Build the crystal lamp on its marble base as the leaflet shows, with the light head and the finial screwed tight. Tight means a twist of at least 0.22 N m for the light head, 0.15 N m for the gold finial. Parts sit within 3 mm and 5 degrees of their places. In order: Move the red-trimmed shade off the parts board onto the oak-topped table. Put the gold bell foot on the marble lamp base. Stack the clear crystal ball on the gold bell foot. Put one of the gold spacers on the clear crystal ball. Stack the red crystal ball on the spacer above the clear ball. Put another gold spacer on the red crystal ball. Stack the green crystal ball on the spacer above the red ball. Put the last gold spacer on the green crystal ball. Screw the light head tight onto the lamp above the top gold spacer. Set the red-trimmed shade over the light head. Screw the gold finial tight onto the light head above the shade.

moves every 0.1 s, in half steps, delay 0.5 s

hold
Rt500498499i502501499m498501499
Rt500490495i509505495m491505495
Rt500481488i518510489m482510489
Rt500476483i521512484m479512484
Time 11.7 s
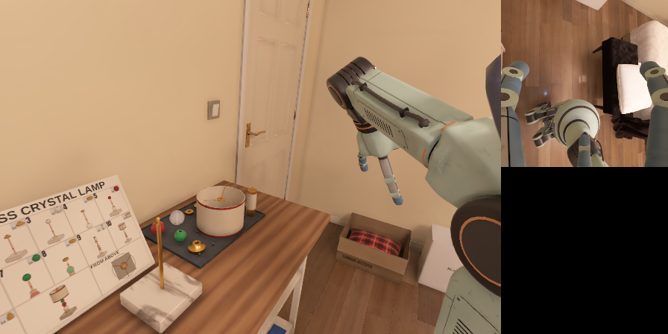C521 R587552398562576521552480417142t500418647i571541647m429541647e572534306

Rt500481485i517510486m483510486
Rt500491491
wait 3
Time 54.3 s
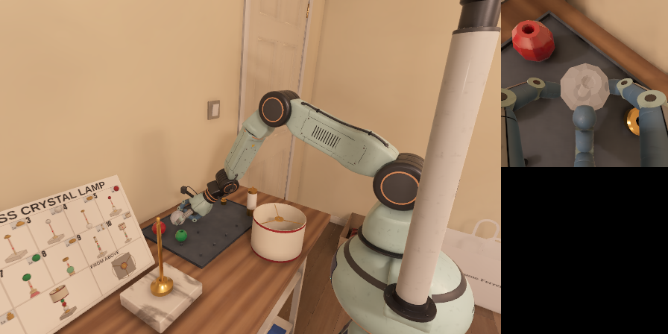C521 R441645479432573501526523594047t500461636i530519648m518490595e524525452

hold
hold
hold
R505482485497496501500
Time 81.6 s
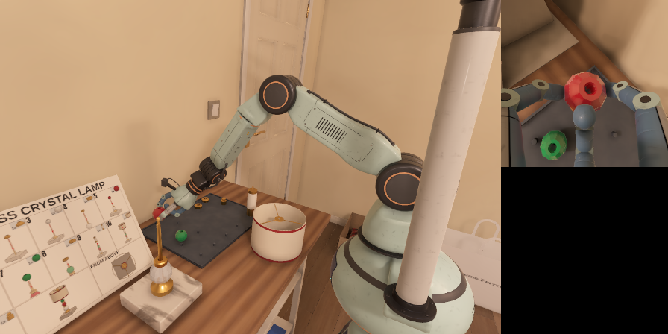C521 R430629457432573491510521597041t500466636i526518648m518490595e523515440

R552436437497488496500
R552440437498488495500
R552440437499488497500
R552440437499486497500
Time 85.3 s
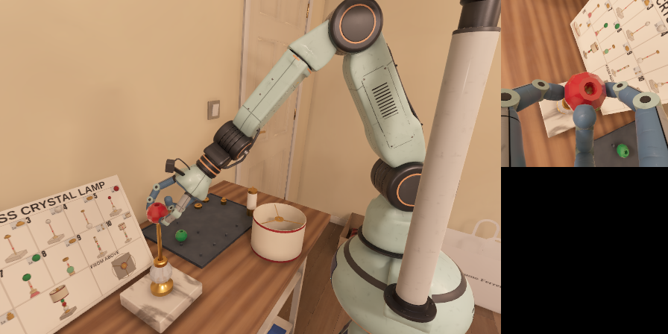C521 R451587391436571472471511595041t500467636i526518648m518490595e550478408

R500578500t500506501
R500564500t500508498
R500550500t500508497
R499534502
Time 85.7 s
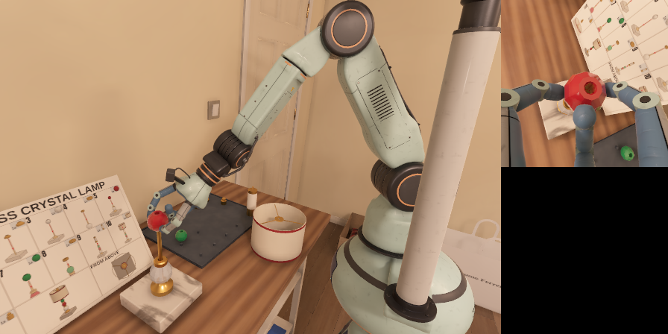C521 R451597391436571472471511595041t500466636i526518648m518490595e543483409

R499524502
R499512502
hold
hold
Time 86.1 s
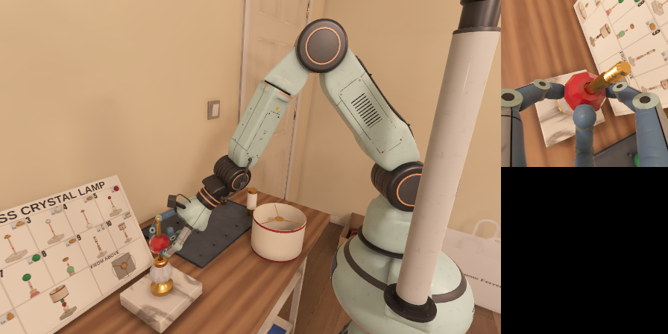C521 R452613391436571472471511595041t500467638i526518648m518490595e533491409

Rt500485503i508503499
Rt500483503i507501498
Rt500484502i507500498
R500500500t500496501i505501499
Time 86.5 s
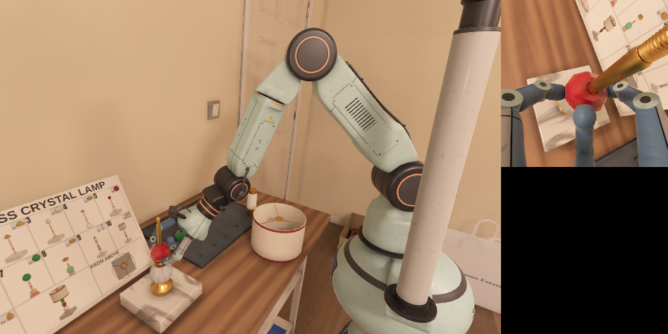C521 R452616391436571472471511595041t500468637i527518648m518490595e531493409

Rt500504501i501501500
Rt500506501i500501501
Rt500505500i499501501
Rt500503499
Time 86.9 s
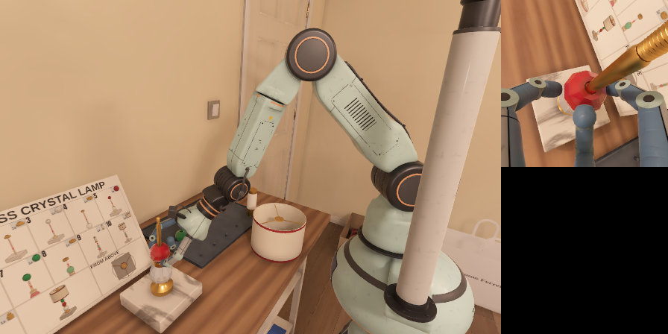C521 R451616391436571472471511595053t500454640i532519647m518490595e531493409

Rt500502499
Rt500502499
Rm499500500
hold
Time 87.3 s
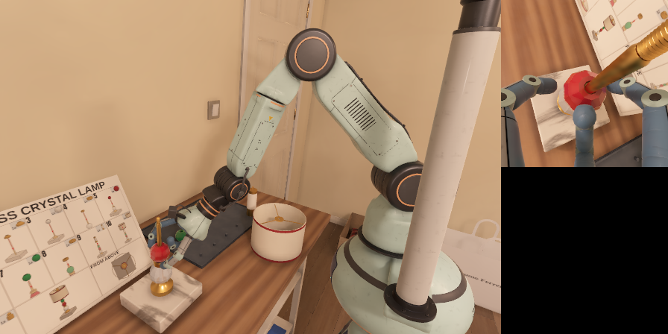C521 R452616391436571472471511595052t500458641i534520647m518490595e531493409

R502500501
R515494514m501500500
R531484531m501500500
R544468547500502500500
R551458559500504500500i500499500
R545466576499510497500
R531480590498518495500
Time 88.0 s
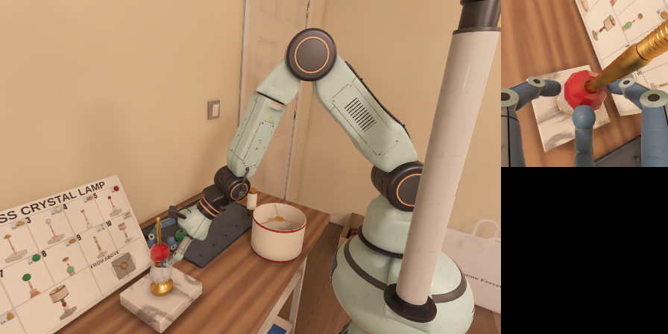C521 R453615392436571472471511595050t500460639i534520647m517490595e532492410

R514496597496520494500
R502508602497520492500
R495516603499520493500
R491518603498520495500
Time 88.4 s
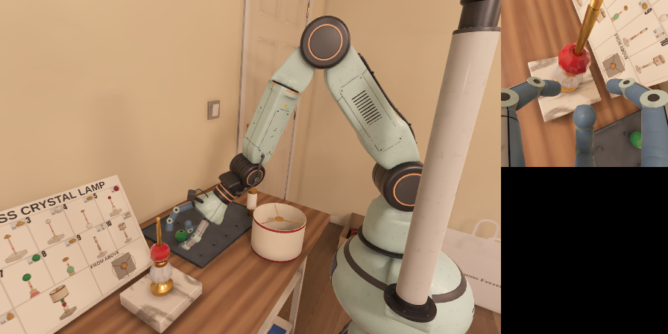C521 R463607408435572476476511597051t500460639i534520647m518490595e541484416

R489520602498518495500
R486522603501518494500
R485522600501516494500
R485522600500516496500
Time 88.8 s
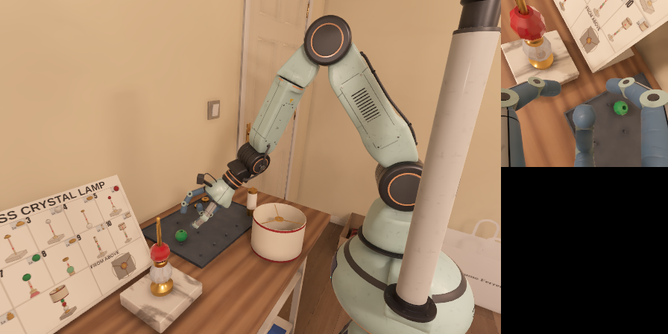C521 R464609430435574484492514599051t500460639i534520647m518490595e543485425

R485522600502516496500
R485522602504516497500
R485522602504514497500
R485522600504514497500
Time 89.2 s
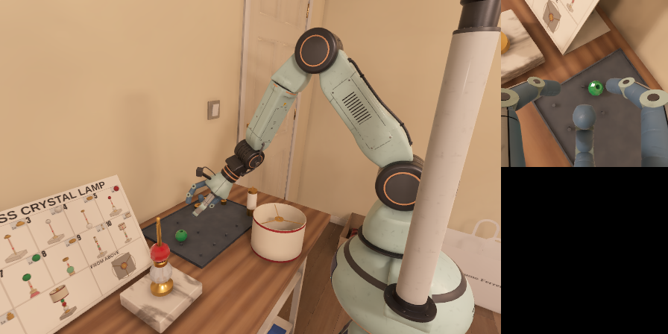C521 R461614453437577491504516599051t500460639i534520647m518490595e541491435

R486524603505514498500
R485524600506514501500
R486528598506514501500
R486534598507512499500
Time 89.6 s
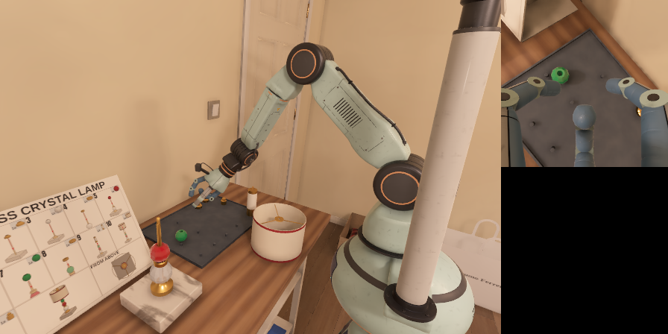C521 R458619472438579497514514598051t500460639i534520647m518490595e538498445

R489544589505510498500
R493552577504510500500
R495548551503508499500
R496536525
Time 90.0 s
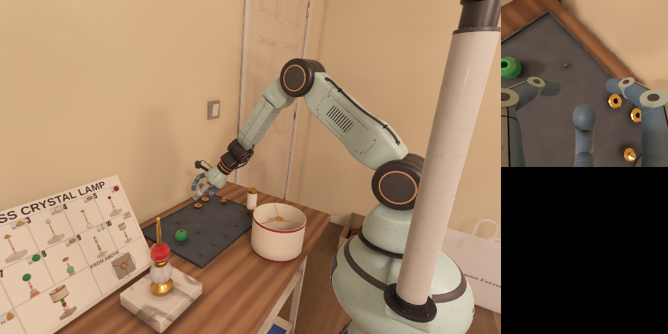C521 R455625495439579506524511596051t500460639i534520647m518490595e536508454

R496526507501502498500
R498518504
R500510500
R500504500
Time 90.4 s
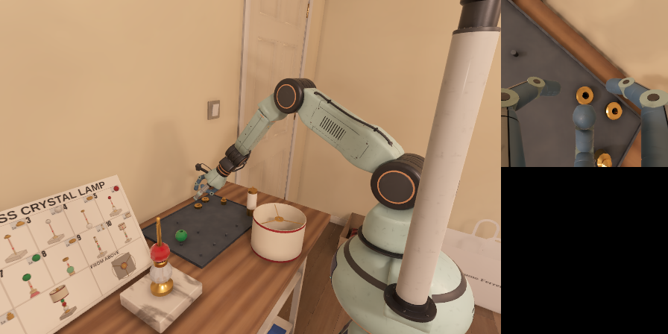C521 R454635511441580512531508595051t500460639i534520647m518490595e534521462

hold
hold
R499520502
R499542502
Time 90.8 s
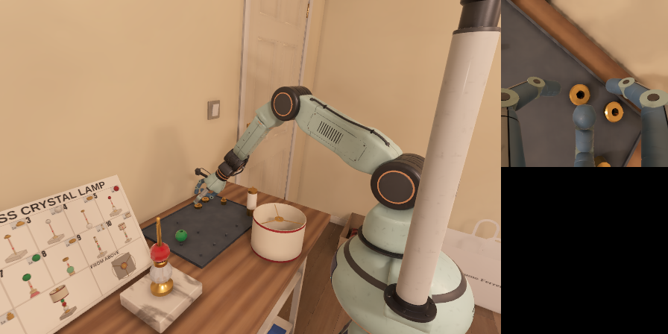C521 R453639512442580513531508595051t500460639i534520647m518490595e533525463

R499546502
R499536502
R502520501
hold
R500504500t500502498
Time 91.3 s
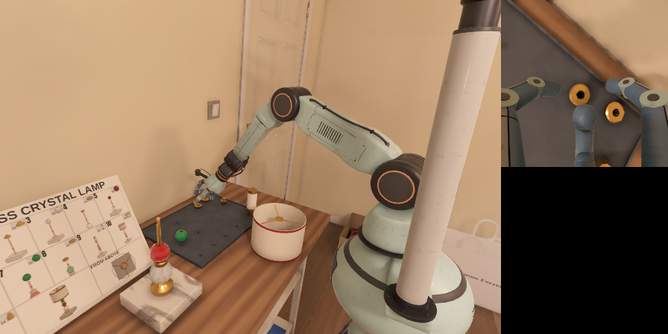C521 R453644512442580513531508595051t500460639i534520647m518490595e532529464

hold
Rt500493501i491495499
Rt500498501i495497502
Rt500516498i494497502
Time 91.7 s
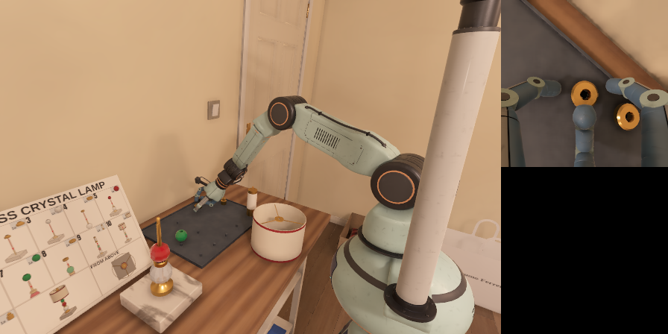C521 R453649512441580513531508595051t500460639i534520647m518490595e531532465

Ri494497502
R500502500i492495500
Rt500507499i491495499
Rt500506499i490494498
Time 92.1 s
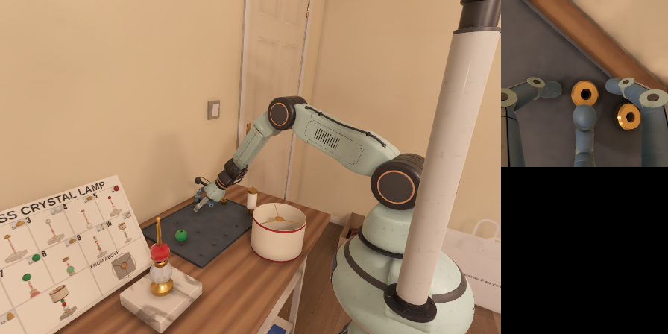C521 R453649513442580513532508595048t500459638i530517647m518490595e531532465

Ri489494497
Ri490493497
hold
Ri492492497
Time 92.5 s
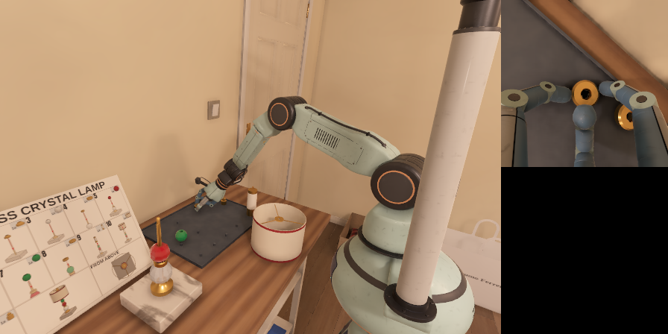C521 R453649512442580513531508595032t500476636i523514649m518490595e531532465

hold
hold
R500484500
R501464498
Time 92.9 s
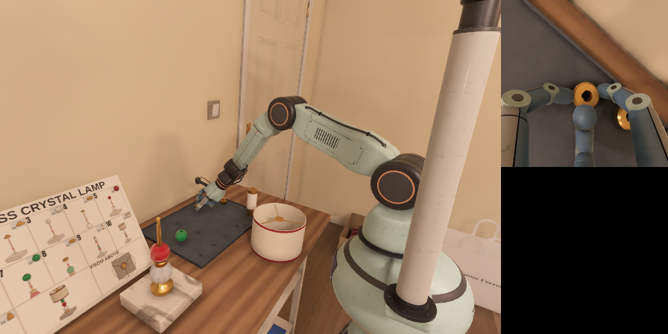C521 R453649512442580513531507595030t500477636i521514650m518490595e531532465

R500442491500498500500
R501434485
R500442478500496500500
R502458474
R502478483500498500500
hold
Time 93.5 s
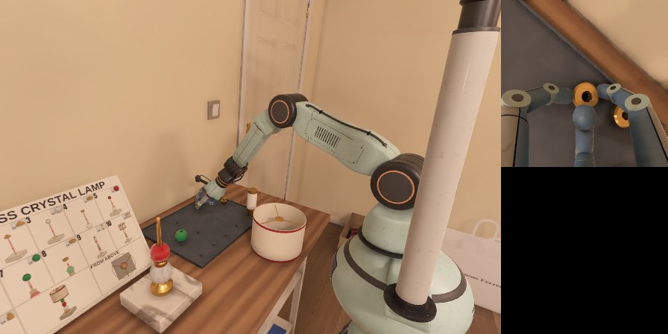C521 R453644512442580513531507595029t500477636i520514649m518490595e533527464

hold
R500500500
R500496496
R501484480498498499500
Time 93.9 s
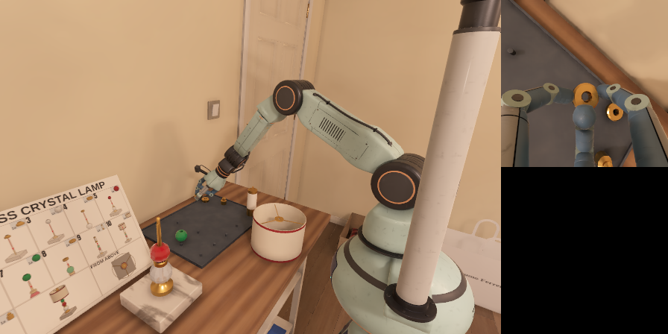C521 R453633507441580512529507595029t500477636i520514649m518490595e534518460

R502468461498494499500
R504456439497490496500
R506450422497490496500
R507448414497488496500
